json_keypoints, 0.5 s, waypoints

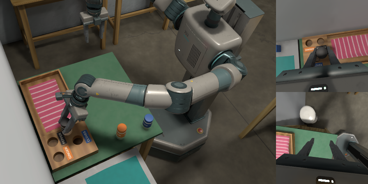R 533 -300 168, 1 0 -100, -100 0 -1, 70. L 850 98 128, 41 -1 -91, 0 -100 0, 43. Camera 966 669 1212, -37 -45 -81, -86 48 13
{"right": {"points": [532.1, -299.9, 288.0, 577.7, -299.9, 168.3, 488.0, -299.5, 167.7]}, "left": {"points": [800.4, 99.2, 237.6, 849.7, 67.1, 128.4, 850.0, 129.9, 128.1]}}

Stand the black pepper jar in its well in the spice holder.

{"right": {"points": [532.2, -300.2, 287.8, 577.8, -300.0, 168.1, 488.0, -299.6, 167.5]}, "left": {"points": [871.6, 103.5, 215.5, 922.7, 76.7, 107.0, 922.8, 129.5, 106.9]}}
